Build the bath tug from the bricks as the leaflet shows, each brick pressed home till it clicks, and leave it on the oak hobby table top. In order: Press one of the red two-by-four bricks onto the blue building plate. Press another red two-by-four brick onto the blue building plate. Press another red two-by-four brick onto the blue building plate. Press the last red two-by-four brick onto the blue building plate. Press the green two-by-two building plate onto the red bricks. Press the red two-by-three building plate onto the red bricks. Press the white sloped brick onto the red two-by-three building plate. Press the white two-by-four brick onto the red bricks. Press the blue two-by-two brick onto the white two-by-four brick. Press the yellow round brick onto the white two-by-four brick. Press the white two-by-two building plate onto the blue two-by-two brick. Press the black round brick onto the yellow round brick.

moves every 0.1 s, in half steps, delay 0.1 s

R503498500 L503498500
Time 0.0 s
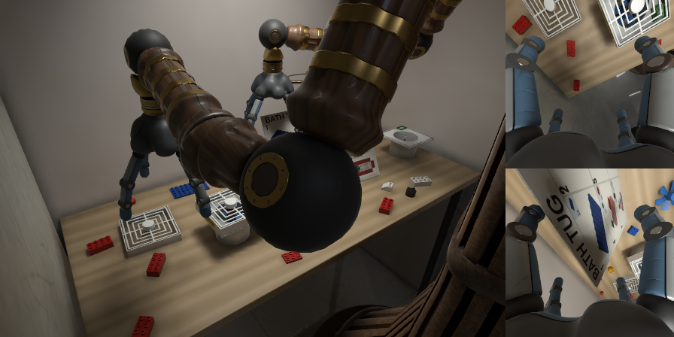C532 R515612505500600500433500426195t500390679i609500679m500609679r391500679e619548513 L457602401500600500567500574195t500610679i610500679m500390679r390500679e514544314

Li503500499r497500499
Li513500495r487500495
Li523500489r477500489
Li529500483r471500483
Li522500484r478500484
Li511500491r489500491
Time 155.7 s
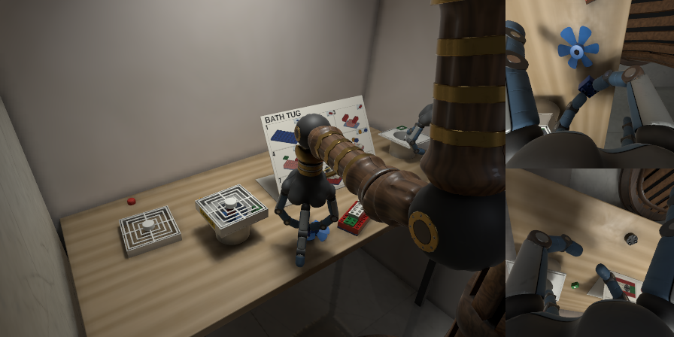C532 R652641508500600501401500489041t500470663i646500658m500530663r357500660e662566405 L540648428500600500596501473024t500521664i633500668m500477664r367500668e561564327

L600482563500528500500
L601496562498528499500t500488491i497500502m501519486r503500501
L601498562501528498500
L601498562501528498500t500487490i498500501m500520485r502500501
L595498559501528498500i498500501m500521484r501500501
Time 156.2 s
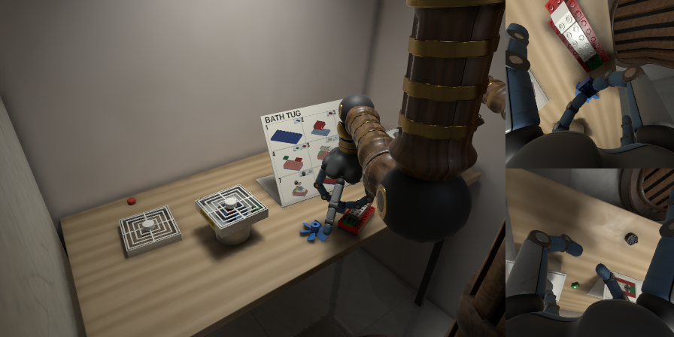C532 R652641509500600501401500489041t500470663i646500658m500530663r357500660e662566405 L568646446499600500586501448024t500521664i629500670m500477664r371500670e555566343

L579498548501522498500
L559500534502516496500t500486489i498500501m500523483r503500502
L532506517502510496500
L509510505t500485489i497500502m500524482r503500502
L501514498
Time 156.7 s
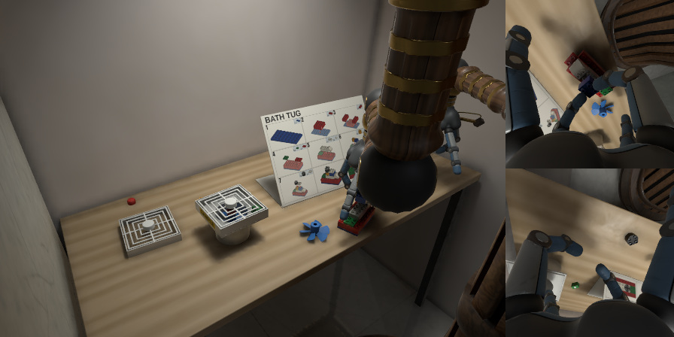C532 R652641509500600500401500489041t500470663i646500658m500530663r357500660e662566404 L581647455499600500578501437024t500521664i626500672m500478664r374500672e553566355

L499514497t500484487i497500502m500525480r502500501
L499508497
Lt500483487i498500501m500526479r502500501
Lt500482486i498500501m501527478r502500501
hold
Lt500481485i498500501m500528477r503500501
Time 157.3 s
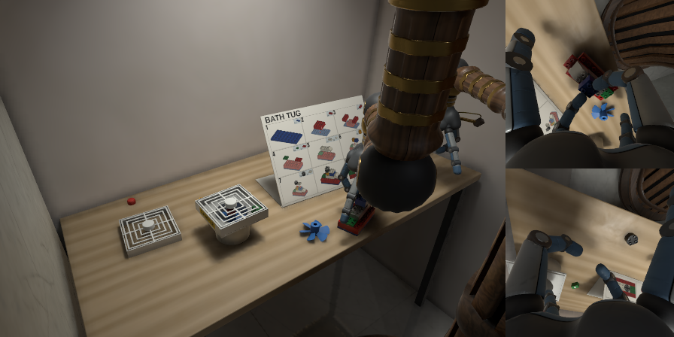C532 R652641508500600500401500489041t500470663i646500658m500530663r357500660e662566404 L581649455500600500578500437024t500521664i621500675m500478664r380500675e553566355

Li497500501m500529476r503500501
hold
L499500497t500480484i498500501m500530475r502500501
Lt500480483i498500501m501531474r502500501
hold
Lt500479482i498500501m500532472r502500501
L496502498
L496504500500498500500i498500501r502500501
L496506500
L498506499
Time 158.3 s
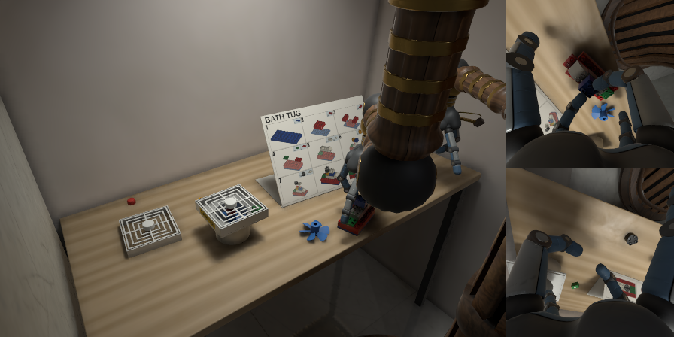C532 R652641508500600500401500489041t500470663i646500658m500530663r357500660e662566404 L581650455500600500578500438024t500521664i617500676m500478664r383500676e553566355

L501506498
L501504498
L500504500
L500502500
L500500500
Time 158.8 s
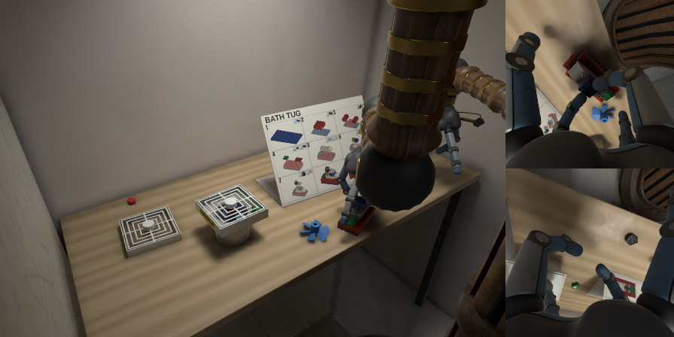C532 R652641508500600500401500489041t500470663i646500658m500530663r357500660e662566404 L581652455500600500579500438024t500521664i617500677m500478664r383500676e553566356

L498500499
L501500498
L503502495
hold
L499506497
L497512496
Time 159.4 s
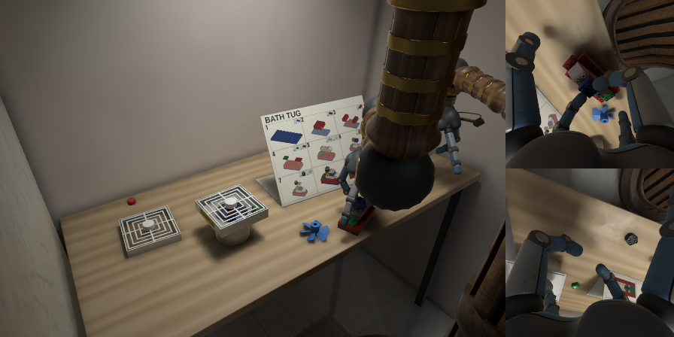C532 R652641508500600500401500489041t500470663i646500658m500530663r357500660e662566404 L581652455500600500578500438024t500521664i617500677m500477664r383500676e553566356

L497518496
L497522496
L497522496i499500500m500532474r501500501
L497522496
hold
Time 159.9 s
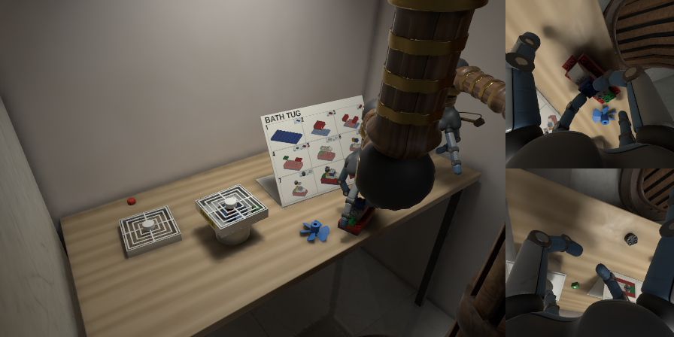C532 R652641508500600501401500489041t500470663i646500658m500530663r357500660e662565405 L581653455500600501578500438025t500522663i616500677m500478663r384500677e553566356

hold
L498510495t500488493m500518489
L498500495t500499500m500501500
L498498495t500501500m500499500
L498498495t500502499
Lt500503500m500497500
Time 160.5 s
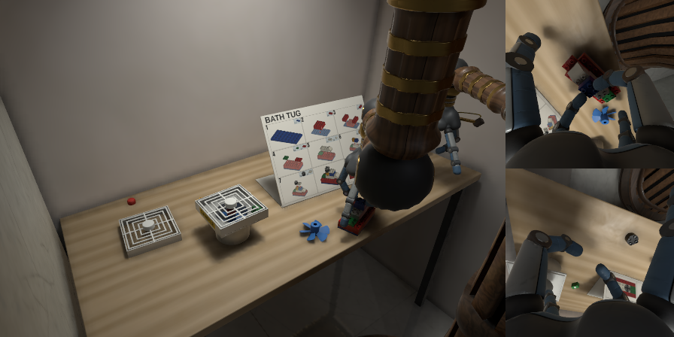C532 R652641509500600500401500489041t500470663i646500658m500530663r357500660e662566405 L581653455500600500578500438025t500522663i615500677m500478663r384500677e553566356

L499494497t500506500i511500495m500494500r488500494
L501486498t500504500i517500491r483500491
L497476501t500501500i520500488m500498500r478500486
L486450504501500498500t500503500i518500488m500496500r483500487
L469428511504498497500i512500491r488500490
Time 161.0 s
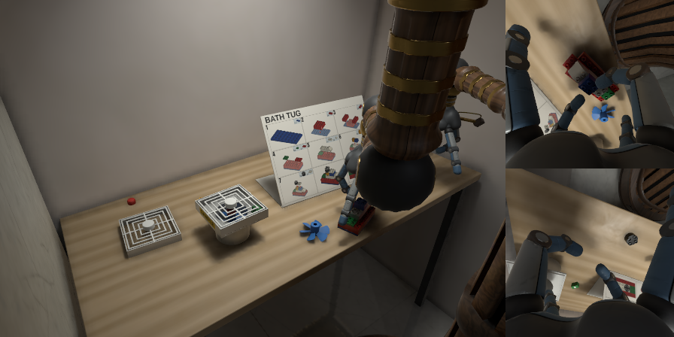C532 R652641508500600500401500489041t500470663i646500658m500530663r357500660e662566404 L580648455500600500578500438036t500528663i634500667m500472663r365500666e553566355

L442426519505498496500i508500494r493500494
L418436528507498495500i504500496r496500497
L406444535508496493500i503500498r497500498
L405448537509496491500
L403448536510496494500i504500496
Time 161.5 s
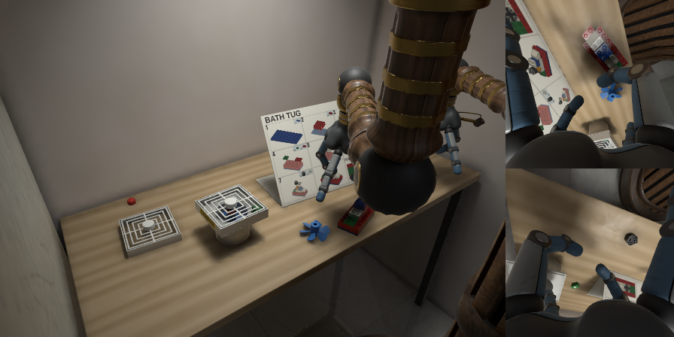C532 R652641508500600500401500489041t500470663i646500658m500530663r357500660e662566404 L561630463506600507580500440042t500531663i643500660m500469663r354500657e551566355

L404448534510496494500
L407448533511496492500
L408446534511496492500
L408448534511496492500
L406448535513496493500
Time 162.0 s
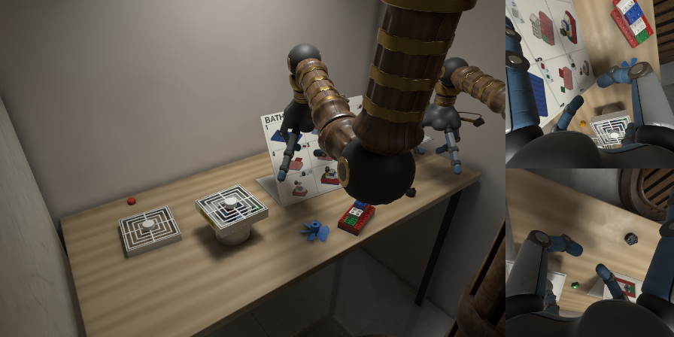C532 R652641508500600500401500489041t500470663i646500658m500530663r357500660e662566404 L535616474513598518582500443042t500531663i643500660m500469663r354500657e545566362

L404454534513496493500
L400462537511496492500
L397482539510496494500
L394502540509496496500
L398526540509498496500
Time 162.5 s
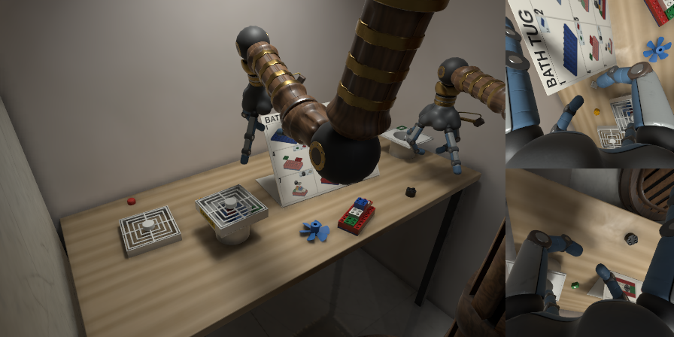C532 R652641508500600500401500489041t500470663i646500658m500530663r357500660e662566404 L508607486519594528584500445042t500531663i643500660m500469663r354500657e535563374

L404544539506498497500
L410562535
L417572532
L430582528
L442588523
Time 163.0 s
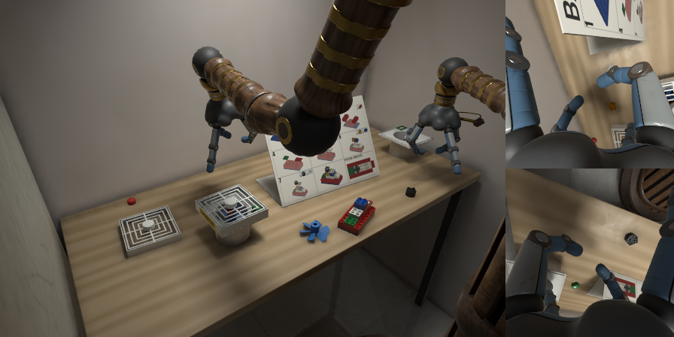C532 R652641508500600501401500489041t500470663i646500658m500530663r357500660e662566404 L483623497521593531584499446042t500531663i643500660m500469663r354500657e522556387

L460586515
L478576506
L494550499
L502522496
L504506497
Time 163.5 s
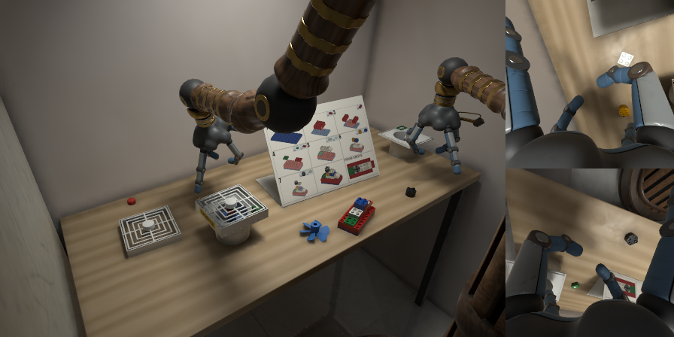C532 R652641508500600501401500489041t500470663i646500658m500530663r357500660e662566404 L475641500521593531584499446042t500531663i643500660m500469663r354500657e517552393

L502502496
hold
hold
hold
L496504503
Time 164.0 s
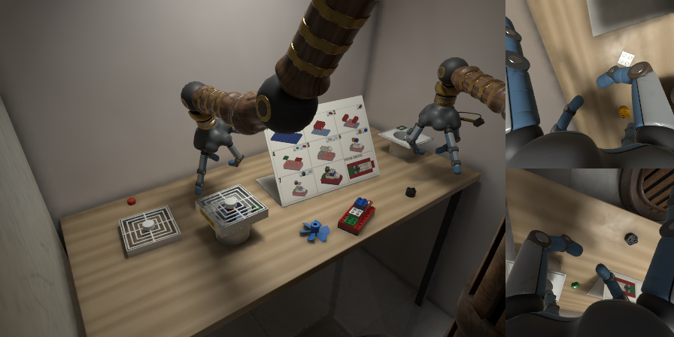C532 R652641508500600500401500489041t500470663i646500658m500530663r357500660e662566404 L475642500520593531585500447042t500531663i643500660m500469663r354500657e517552393

L491512504
L491526504
L493536501
L496528500502498501500
L499518497
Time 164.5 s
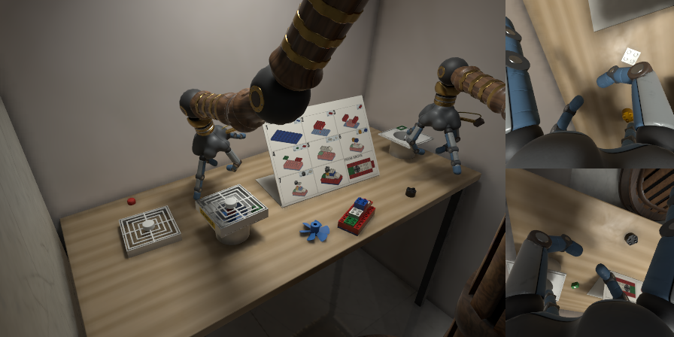C532 R652641508500600500401500489041t500470663i646500658m500530663r357500660e662566404 L473649501520593532585500447042t500531663i643500660m500469663r354500657e514549397

L501510498
L501506498r499500499
Lr499500499
hold
L500500500r501500500
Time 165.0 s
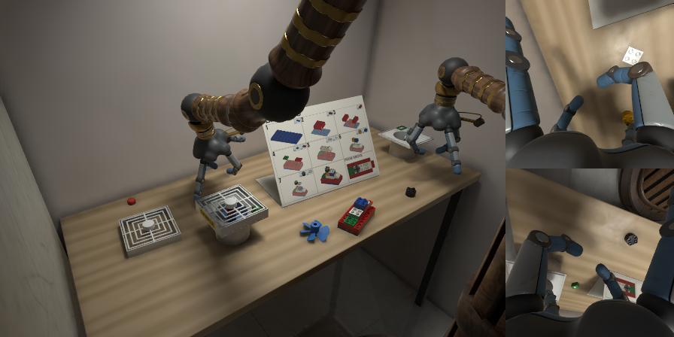C532 R652641508500600501401500489041t500470663i646500658m500530663r357500660e662566404 L473651501519593531585500447042t500531663i643500660m500469663r352500656e514548398

L502500505503496499500r501499501
L507498517503488499500r503499502
L511498526503482499500
L514500533501478498500r505500504
L514500537501474498500r502500502
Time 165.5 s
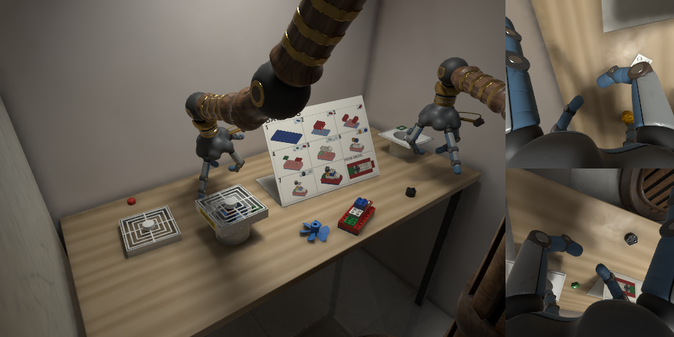C532 R652641508500600501401500489041t500470663i646500658m500530663r357500660e662566404 L475651508515593534592500461042t500531663i643500660m500469663r353499656e515547401

L513498534503476499500r501501501
L511498526502480501500r501501501
L507498517504486500500r502501502
L503498506504492500500
L503496499r502500503
